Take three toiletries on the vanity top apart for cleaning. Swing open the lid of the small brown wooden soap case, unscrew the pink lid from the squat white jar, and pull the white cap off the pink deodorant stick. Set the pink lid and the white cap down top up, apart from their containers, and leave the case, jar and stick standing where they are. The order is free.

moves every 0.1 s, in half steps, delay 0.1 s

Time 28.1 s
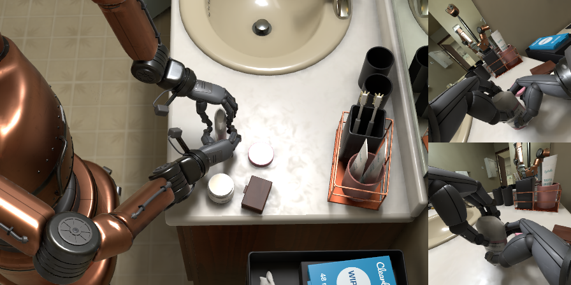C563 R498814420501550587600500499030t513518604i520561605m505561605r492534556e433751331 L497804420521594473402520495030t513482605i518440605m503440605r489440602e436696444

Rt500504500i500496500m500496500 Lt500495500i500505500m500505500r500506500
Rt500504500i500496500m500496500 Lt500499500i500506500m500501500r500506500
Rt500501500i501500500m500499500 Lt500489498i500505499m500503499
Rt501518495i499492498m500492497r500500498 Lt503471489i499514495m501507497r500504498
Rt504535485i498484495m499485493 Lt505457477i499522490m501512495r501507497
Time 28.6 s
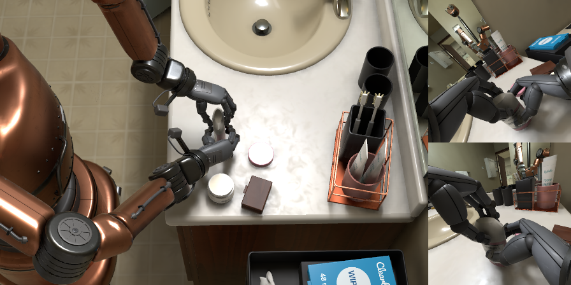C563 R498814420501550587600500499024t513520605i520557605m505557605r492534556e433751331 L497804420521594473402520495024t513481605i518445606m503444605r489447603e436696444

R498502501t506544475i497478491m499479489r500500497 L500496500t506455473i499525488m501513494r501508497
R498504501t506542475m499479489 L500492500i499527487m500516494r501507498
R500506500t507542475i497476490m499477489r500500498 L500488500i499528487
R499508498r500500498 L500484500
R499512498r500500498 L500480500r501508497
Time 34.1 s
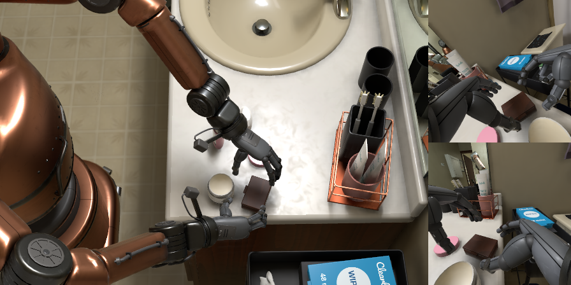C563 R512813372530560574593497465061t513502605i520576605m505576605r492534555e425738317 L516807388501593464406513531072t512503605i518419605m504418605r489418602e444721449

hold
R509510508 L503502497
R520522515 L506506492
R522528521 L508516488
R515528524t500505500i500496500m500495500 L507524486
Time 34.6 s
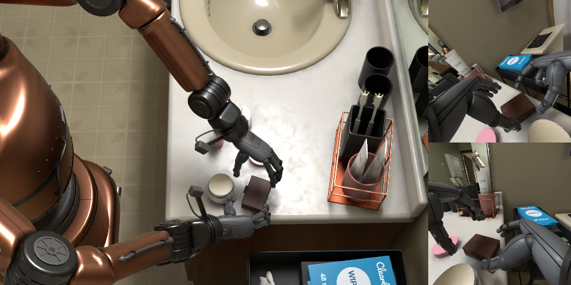C563 R515817374530560574593497465061t513502605i520576605m505576605r492534555e426741319 L517808387501593463406513530072t512503605i518419605m504418605r489418602e445722449

R510526525 L502530490
R508524522t500505500i500496500m500495500 L501530494
Rt500505500i500496500m500495500 L500530497
R501504504t500504500i500495500m500495500 L500530500t501495500i500505500m500505500r500505500
Rt500504500m500495500 L500528500t501489500i500511500m500512500r500511500
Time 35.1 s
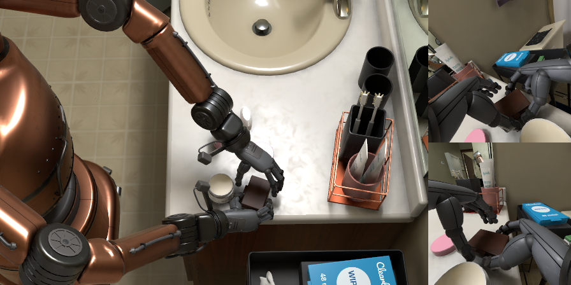C563 R517822379530560574593497464049t513508605i520571605m505570605r492534555e429748324 L518817385501593464406513530072t512503605i518419605m504418605r489418602e445731446

Rt500499500i500495500m500499500 L500526500i500511500r500511500
Rt500509499m500496499 L500516500t500490500i500511500m500512500r500511500
Rt502529494i499488498m500487496r500500498 Lt500501500i500504500m500504500r500505500
Rt504545484i499480496m499479493 L497502500t500488499i500506500m500502499
Rt504547481i499477495m499477492r500500497 Lt502468494i500515498m500506498r501504499
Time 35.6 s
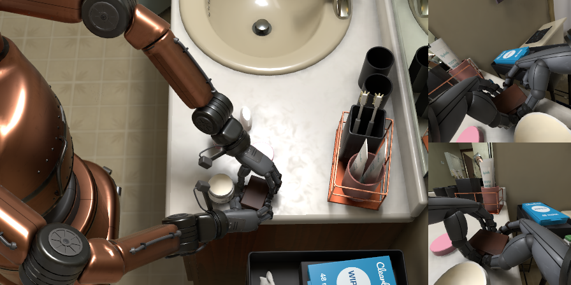C563 R517822379530560574593497464044t513510604i519568605m505568605r492534554e429748324 L518821385501593463406513530053t513495605i518429605m504431606r489431603e445736446

Rt505548480i499475494m499475492 Lt504452484i499525495m500511497r501507499
Ri499474493r500500498 Li499525495m500513497r501508499
Rt503547479r500500498 Lt505455482i499530492m500520495
Rm499475491r500500498 Li500531492r500509499
R500500500
R500502500499500496500r500500498
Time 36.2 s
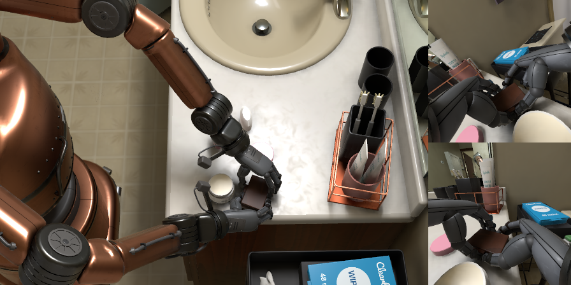C563 R517822379530560574593497465043t515512605i519568605m505567605r492534551e429748324 L518821385502593463406514530045t513488604i517431605m503430605r489429602e445736447

hold
hold
R498502501499500496500t501547479r500501498 L499496498502500506500
R498504501496500493500 L500494497503500510500
R500504503495502491500 L500492497505500512500
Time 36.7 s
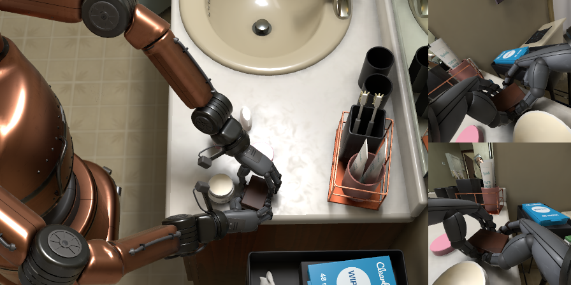C563 R517822379531560574594495465043t516512605i519568605m504567605r492535548e429749324 L518821385500593464406512531045t513488604i517431605m503430605r489429602e445736446

R500506503497502490500 L500490500505500512500
R501506502497500490500t499547479r500501499 L502488499505500512500t506457483i500528493m500517496
R500506500497500490500 L500488497505500512500t506460486i500525494m500516496
L499488498t506464488i500523495m500515496r500507499
R501508502 Lt503472491i500522495r500508499
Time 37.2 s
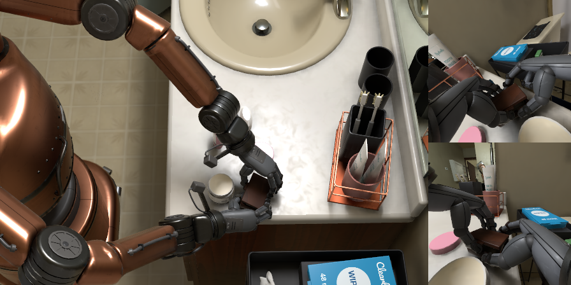C563 R517822379535559572593487465043t516511604i519567605m504566605r492536547e428750324 L518819385492594467405503531040t513484604i517432605m503432606r489430602e445737445

R501508502 Lt503470490i500525494m501516496
Rt498548479i499476494m500477492 Lt503469490
Rt499538488i499481496m500483494 Lt503475493i500520496m500512497r500507499
R501504502501500504500t498514498i500494499m500494498 L502492499498498494500t501491499i500507500m500504500r500502500
R503502500502500509500t500499500i500501500m499501500 L503490497494496487500t500503500i500499500m500499500r500499500
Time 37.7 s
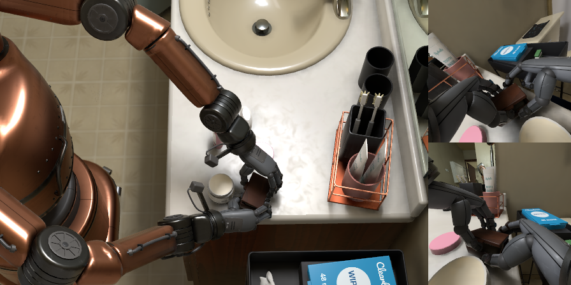C563 R517822379536559572593486465043t515510604i519567605m505566605r492536547e428750324 L518819385491594467405502531038t513483603i517432605m504432606r489431602e445736445

R503502497503502510500t501498500i500505501m499504501 L505486496493496480500t499516502i500494500m500493500r500493500
R502500499502502509500t501497500i499507501m499505501 L507482499491494474500t499515502i500492500m500491500r500492500
R500498500501500507500t499485499i500517500m500517500r500499504 L508482501490494472500t499514501i500492500m500491500r500494500
R500496500502500506500t498488500m500514500 L507486502490494472500i500498500m500497500r500498500e496486477
R502496499t498493499i500509499m501509499r500499504 L506486501490492475500r501500500e494488474
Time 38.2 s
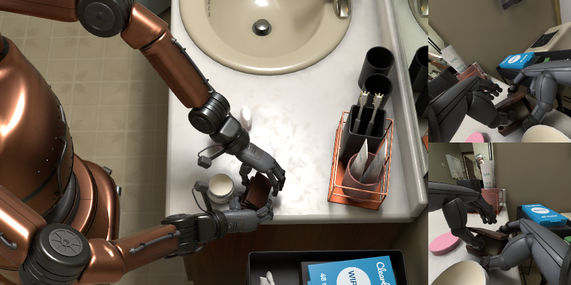C563 R517822379531560573593495465065t515500604i519579606m504576606r492535548e429748324 L521816385513591460406525525053t513491604i517425606m503425606r489425602e444730442

R503498497t498500500i500499500r500499505 L503486500492492478500t500503501i501502500
R504498499t499502500i500497500m501499500 L504486502494494484500
R503498497r500499504 L504486502495496488500
R499496493t500501500 L504486499498498491500
R494490484 L507484496
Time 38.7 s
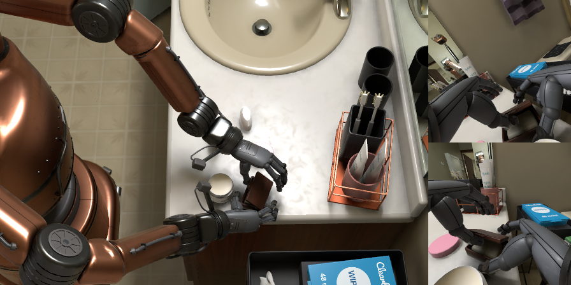C563 R518822378531560574593496464071t513497604i520581605m505581605r492534554e429748324 L522812385529585456410540518057t512496605i518427606m503426605r490426602e443728439

R488480473 L511482494
R485474463 L515482493
R482474460 L519484492500500503500
R481472461 L521486491501500504500
R473462458 L524490491501502504500
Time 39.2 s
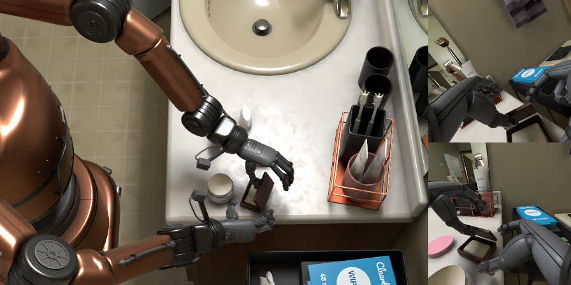C563 R515817371531560574593496464070t513498604i520581605m506581605r492534555e425744318 L526808383530584456411541518057t512496605i518427606m503426605r490426602e443728438

R463448450t500495500i500505500m500505500 L524492491
R452436446t500492499i500508499m500509500 L522494492501500502500
R447432445 L519498492503500503500
R448434447 L515498496
R453440453501500502500e439454465 L509496498
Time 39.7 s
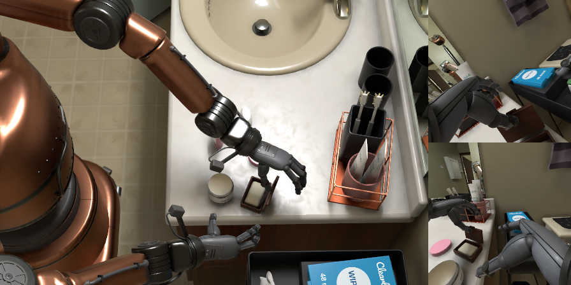C563 R503801356531560574593496464080t513491603i520588605m506589606r492534555e408729303 L532806380527586457410538519057t513496605i518427606m503426605r490426602e443734438

R463454465 L500478500
R475468476 L493460504
R487484487 L485444510
L476436518t500507500i500492500m500493500r500493500
L458440535t500515499i500485499m500484500r500487500
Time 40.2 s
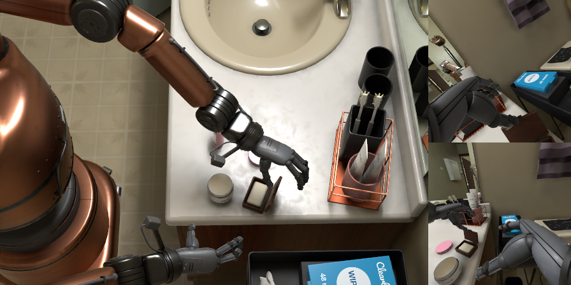C563 R495792348530560574593496464080t513490603i520589604m506590605r492534555e399724299 L531797382527586457410538519057t513496605i518427606m503426605r490425602e443720440

L441454551
L435478559i500492498r500492500
L436502558r500495500
L450514547
L466514531
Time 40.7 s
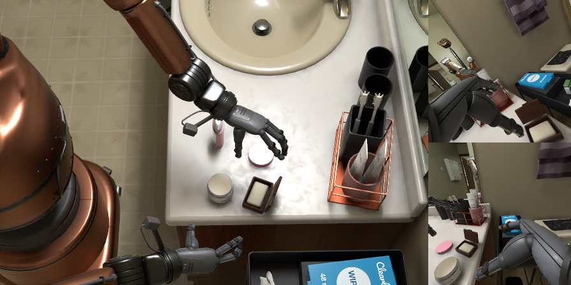C563 R495792348530560574593497464080t513490603i520589604m506590605r492534555e399724299 L517790394527586457410539519081t512510603i518413605m503410605r490411602e440704448

L482508515
hold
hold
hold
hold
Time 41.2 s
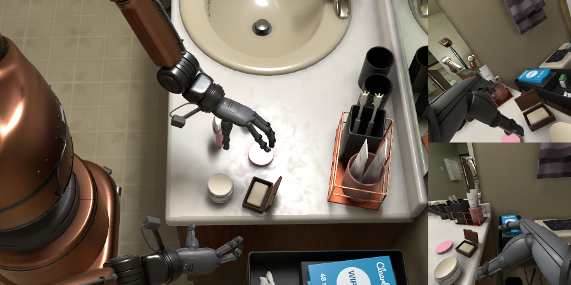C563 R495792349530560574593497464080t513490603i520589604m506590605r492534555e399724299 L512792398527586457410538519081t513510603i518415605m503410605r490410602e440702451

hold
hold
hold
hold
hold
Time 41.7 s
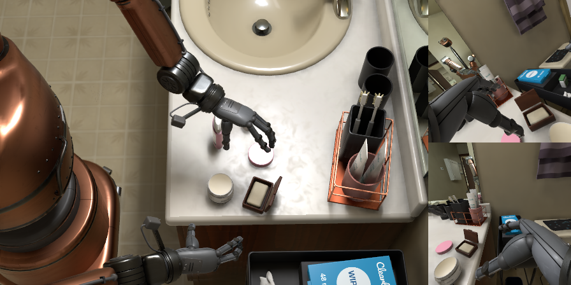C563 R495792349530560574593497464080t513490603i520589604m506590605r492534555e399724299 L512792398527586457410538519081t513510603i518415605m503410605r490410602e440702451

hold
hold
hold
hold
hold
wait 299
done
